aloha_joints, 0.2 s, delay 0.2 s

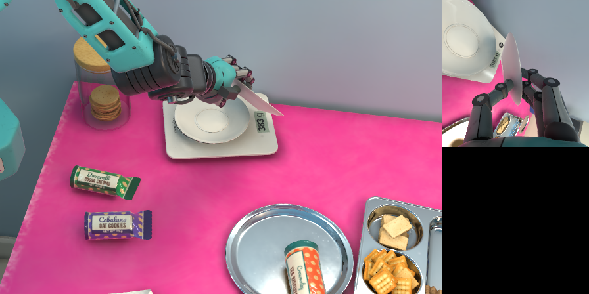R joints -48 48 107 -38 -11 -45, 270 556 170, -12 77 -62, -8 62 78, 0, tips 0 -9 120, 19 9 121, 0 3 124, -19 6 121. Camera 987 -111 1090, -50 44 -74, 62 78 5
[-0.843, 0.844, 1.868, -0.660, -0.198, -0.786, 0.00, 0.000, -0.009, 0.120, 0.019, 0.009, 0.121, 0.000, 0.003, 0.124, -0.019, 0.006, 0.121]

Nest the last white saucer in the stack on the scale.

[-0.837, 0.884, 1.944, -0.764, -0.161, -1.006, 0.00, 0.000, -0.004, 0.119, 0.019, 0.007, 0.120, 0.000, -0.011, 0.117, -0.019, 0.003, 0.120]
